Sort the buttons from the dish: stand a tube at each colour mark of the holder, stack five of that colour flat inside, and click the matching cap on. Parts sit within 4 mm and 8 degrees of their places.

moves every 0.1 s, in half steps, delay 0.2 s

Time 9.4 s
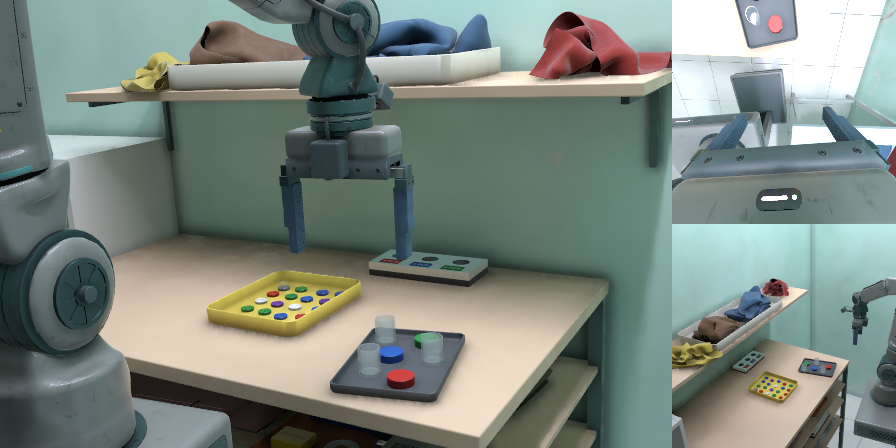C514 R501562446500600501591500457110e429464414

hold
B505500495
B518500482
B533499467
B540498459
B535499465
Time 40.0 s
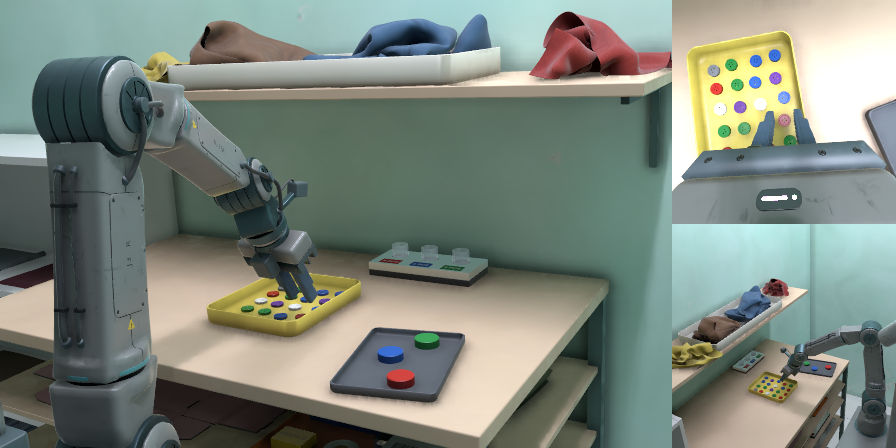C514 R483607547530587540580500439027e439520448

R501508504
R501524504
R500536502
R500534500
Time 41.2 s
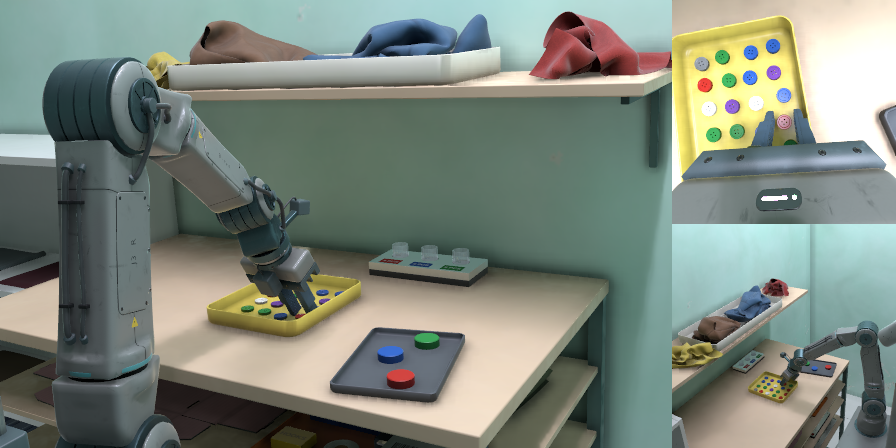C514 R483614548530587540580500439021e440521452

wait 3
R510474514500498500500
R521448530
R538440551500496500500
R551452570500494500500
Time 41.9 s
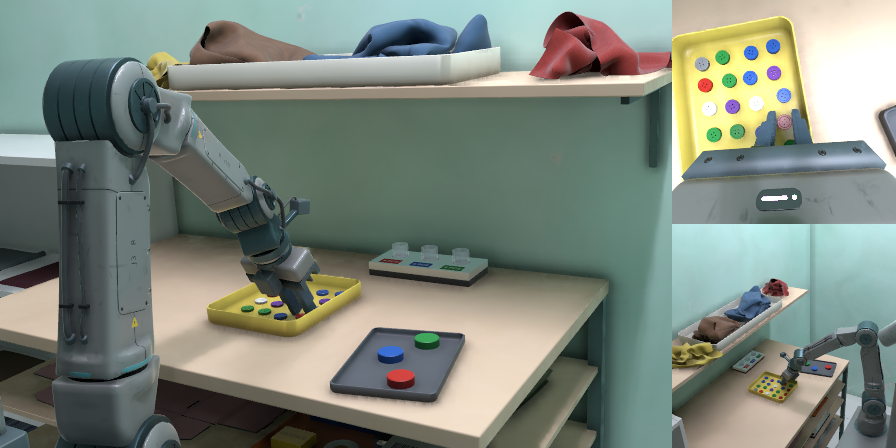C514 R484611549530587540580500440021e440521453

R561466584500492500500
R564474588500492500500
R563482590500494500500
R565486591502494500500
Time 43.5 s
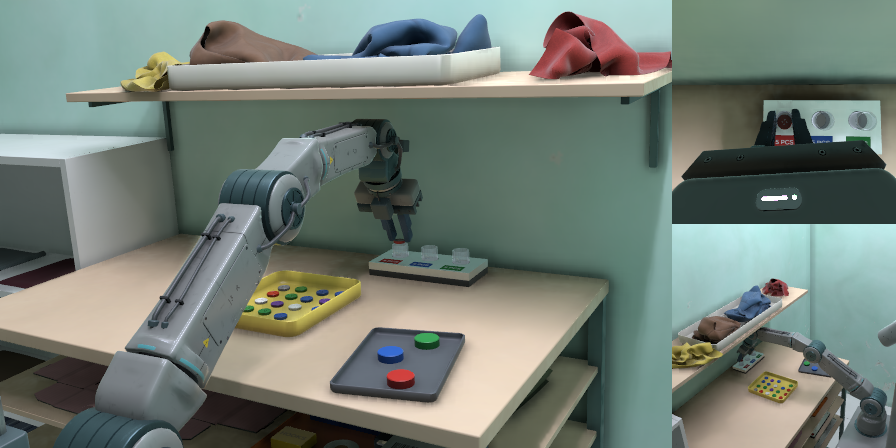C514 R528603609523587544589500454021e473562507

hold
R500500500
hold
R500500500500500500506
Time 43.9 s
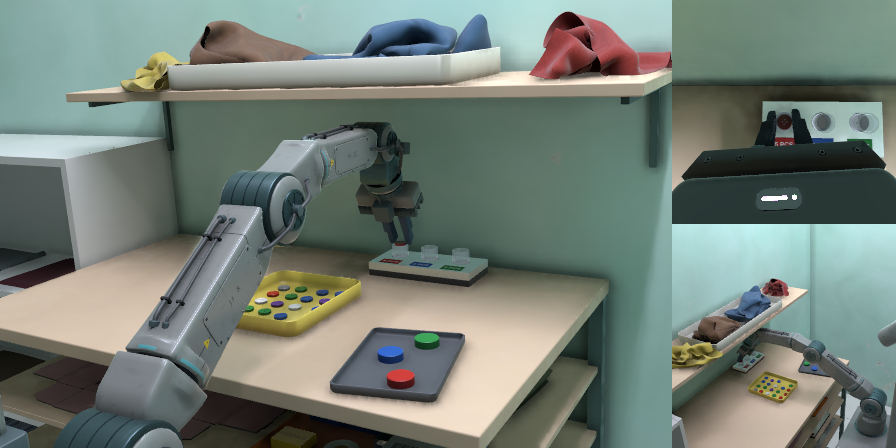C514 R528603609523587544589500454021e473562507

hold
hold
hold
hold
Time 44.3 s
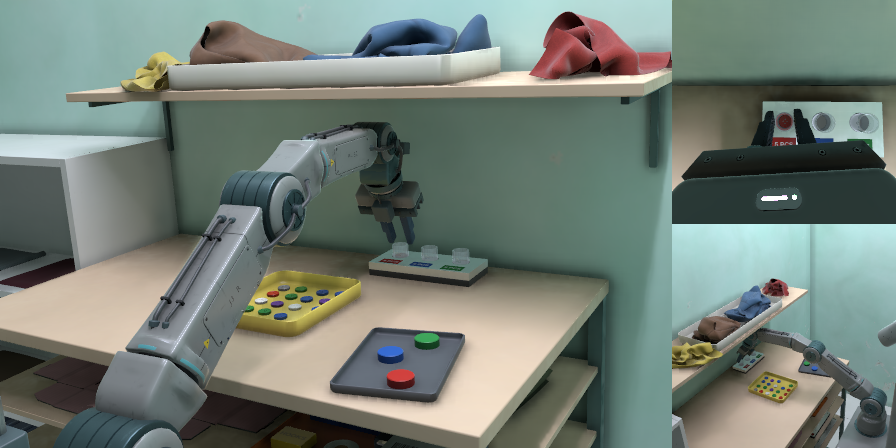C514 R528603609523587544589500454027e473562507

hold
R485480493
R468464484
R440460469502502500500
R422476460500504500500
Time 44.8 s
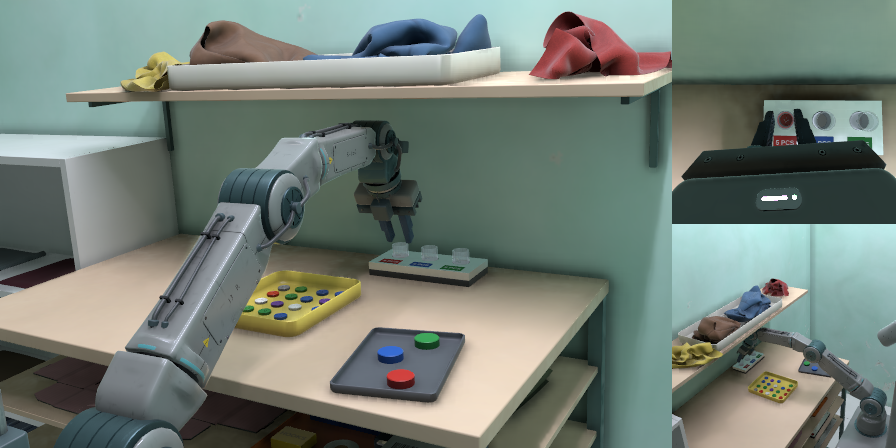C514 R526599608523587544589500454027e471558505

R405488451
R399498448498504500500
R400510446500504500500
R398514446500504500500
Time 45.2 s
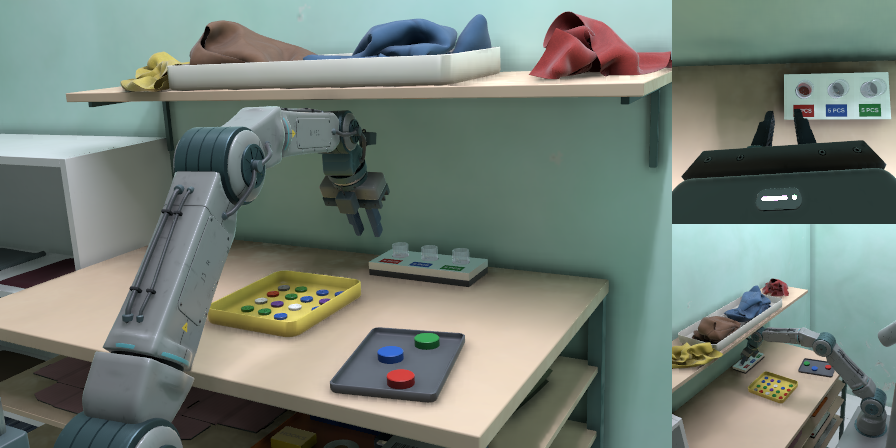C514 R508596599524586544588500452027e458541493

R400520446498504500500
R400522446498504500500
R399528448498504500500
R403528449500504502500
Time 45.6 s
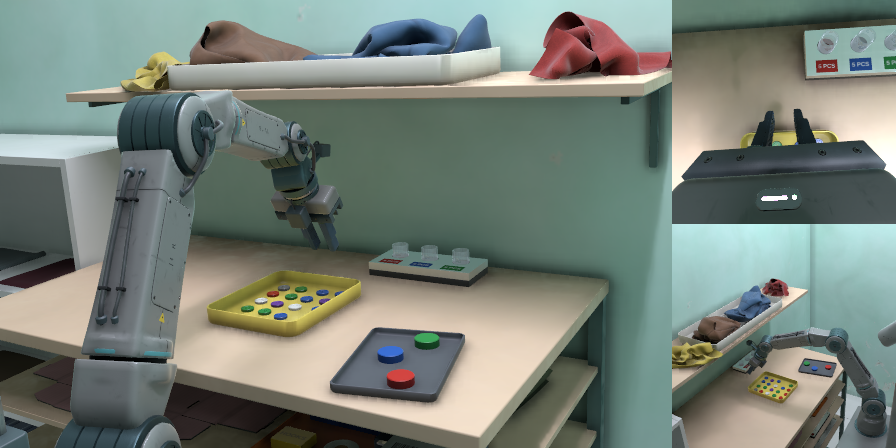C514 R487600588526586543586500449027e446531481

R418530457500504502500
R443528468
R469518482498502500500
R489508494
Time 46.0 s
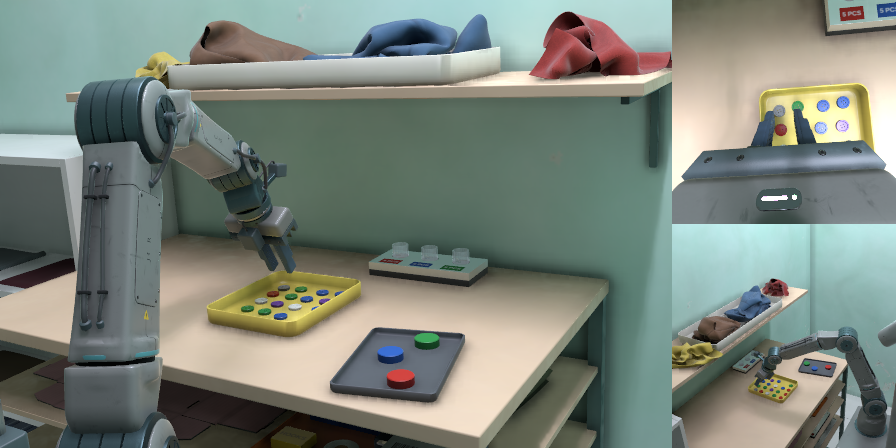C514 R471606580526586543585500447027e439527473

hold
hold
R500520500
R500538502
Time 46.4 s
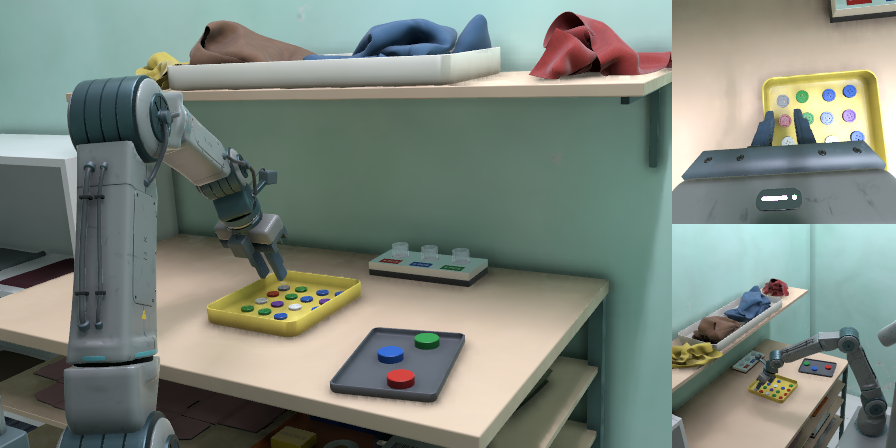C514 R469607579527587542585500447027e438526473

R502540502
R502524500
hold
R500502500
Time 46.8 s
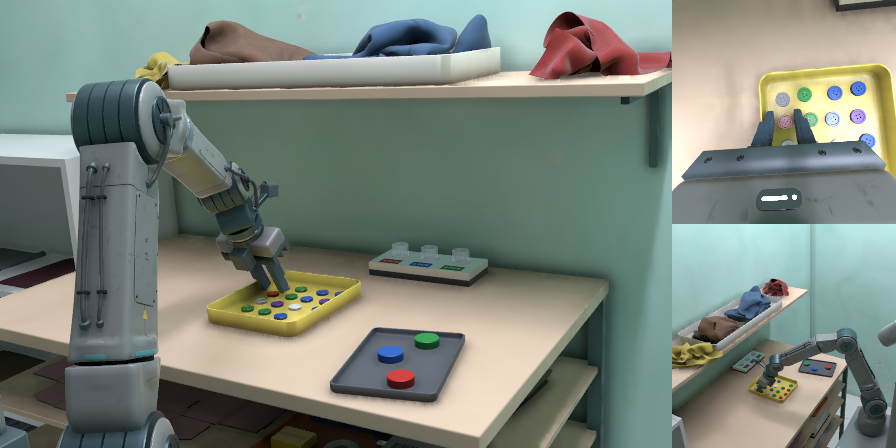C514 R469614579527587542585500447027e438528476

hold
hold
R500500500500500500492
hold
hold
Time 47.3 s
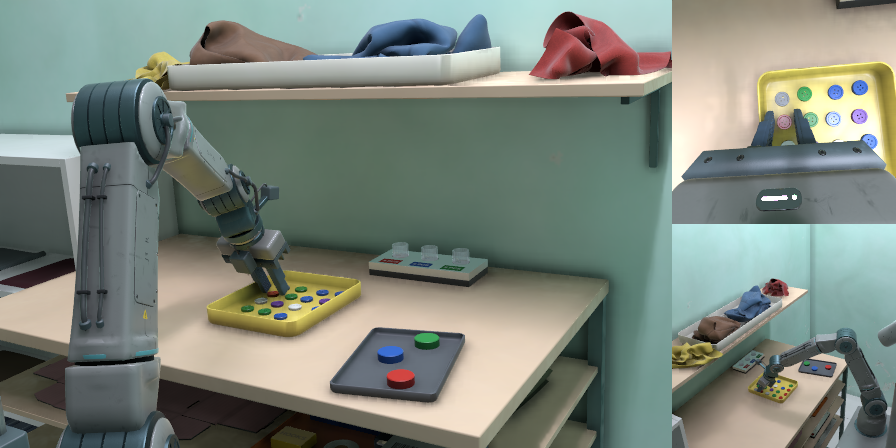C514 R469614579527587542585500447021e438528476

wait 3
R513474506
R532448516500498500500
R558440530
R578452542500496500500
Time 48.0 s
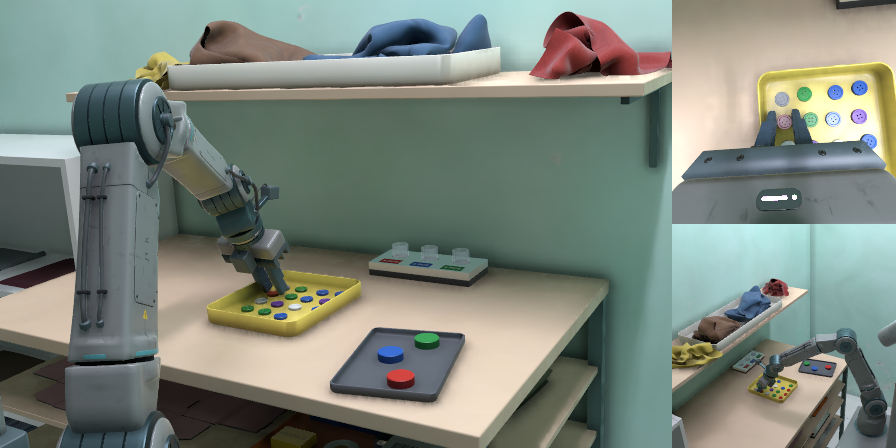C514 R471611580527587542585500447022e439527475

R593466551500496500500
R601474550502496500500
R601482552502496500500
R601486552500496500500
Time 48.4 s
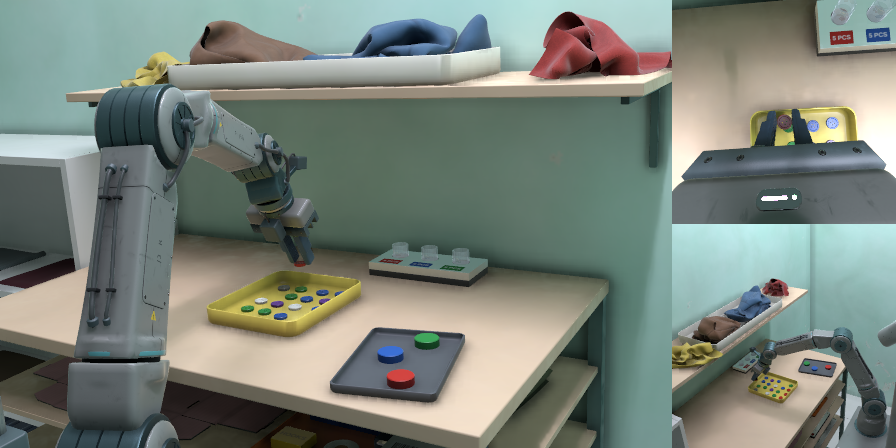C514 R487601588526587543586500449022e448532483

R600492554500496500500
R603498552500496500500
R603504552502496500500
R597506551502496500500
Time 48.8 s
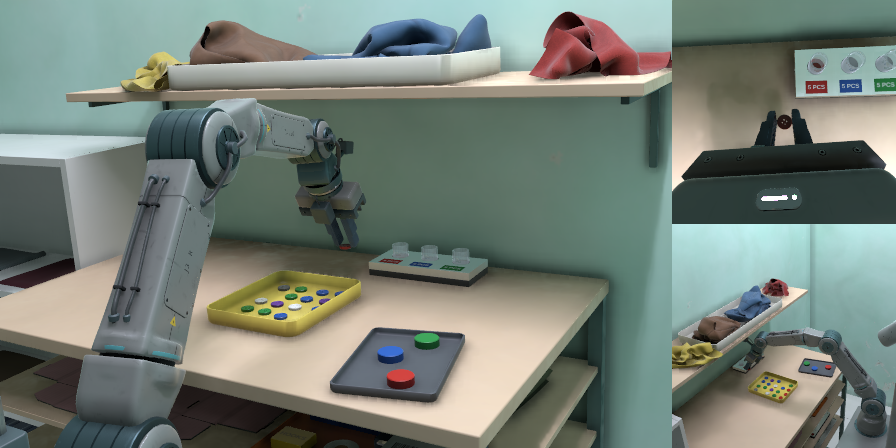C514 R508599599524587543588500452022e460543495

R580510542502496500500
R560514531
R531512518
R511512508
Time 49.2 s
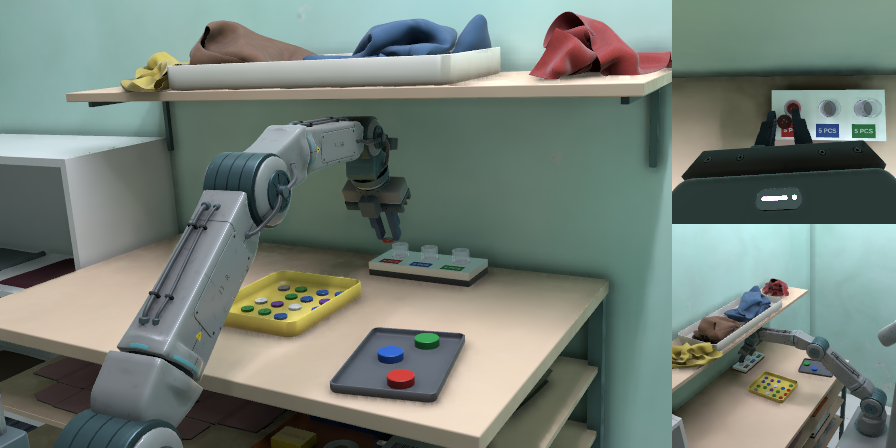C514 R526601608522587544589500454022e472560506

hold
hold
hold
R500500500500500500506
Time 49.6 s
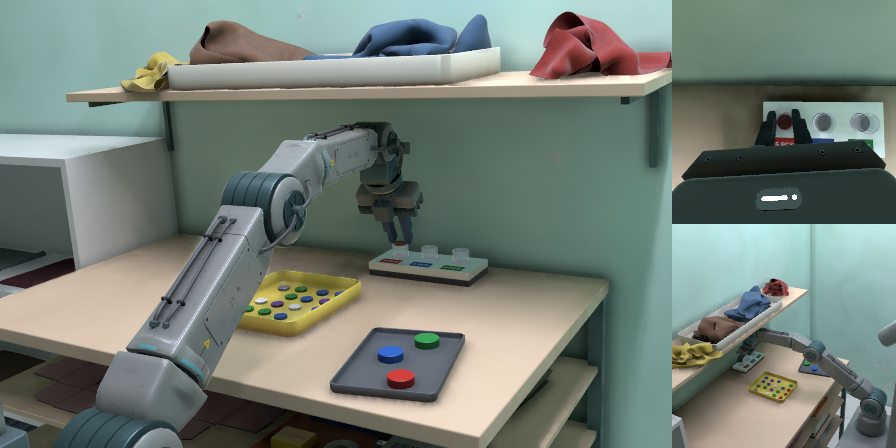C514 R528603609523587544589500454022e473562507

hold
hold
hold
hold
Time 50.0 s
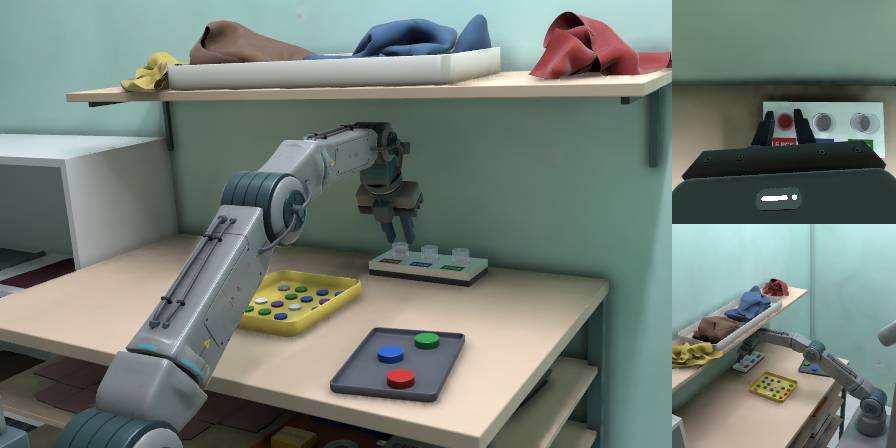C514 R528603609523587544589500454028e473562507

hold
R490482488500498500500
R476464474
R456458450500496498500
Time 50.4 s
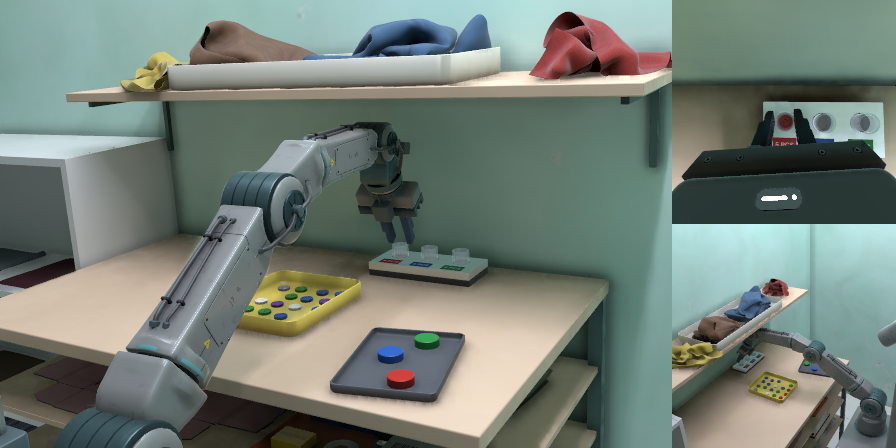C514 R528602609522587544589500455028e473561506

R441472433500494500500
R431484421500494500500
R427490416500494500500
R423500416498494500500
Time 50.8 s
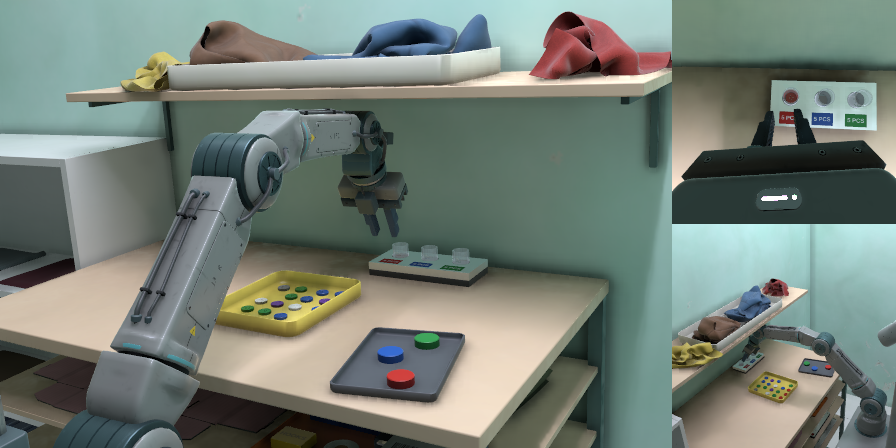C514 R517596597521586546591500458028e464542492

R424504414498494502500
R424510414498494502500
R426514414500494500500
R426516414500492500500
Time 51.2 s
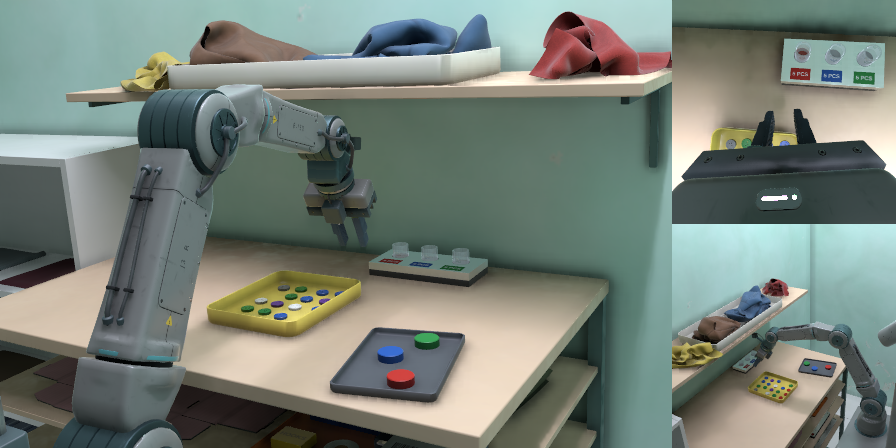C514 R502596579519586546592500461028e454529474

R426518414498492502500
R428520414498494502500
R425522416498494500500
R425524416498494500500
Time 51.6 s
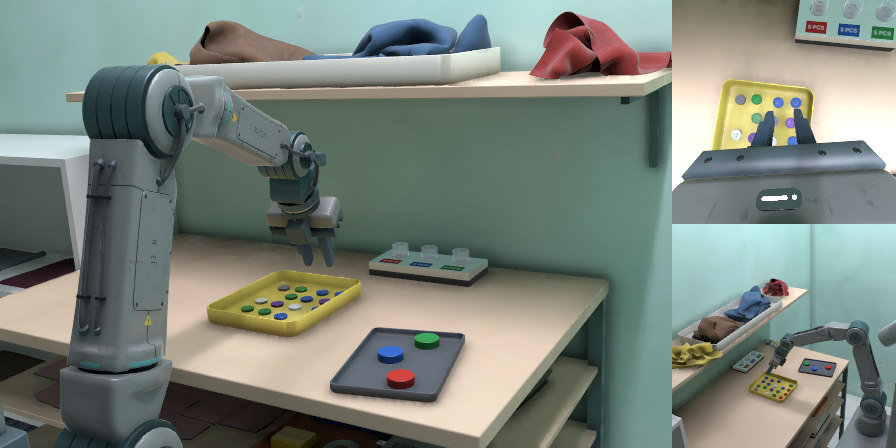C514 R486600562517586548594500466028e445522457

R429524419498494500500
R441526431500494502500
R458526450
R476518474
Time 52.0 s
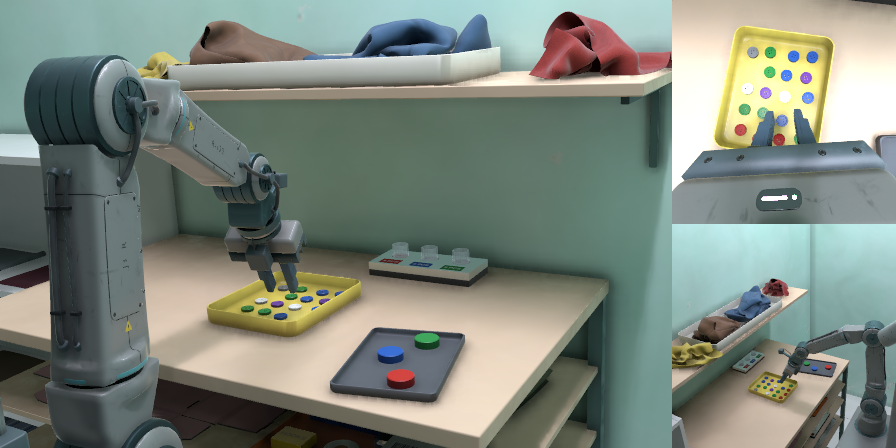C514 R472605546516586548595500470028e437519442

hold
hold
hold
R500522500
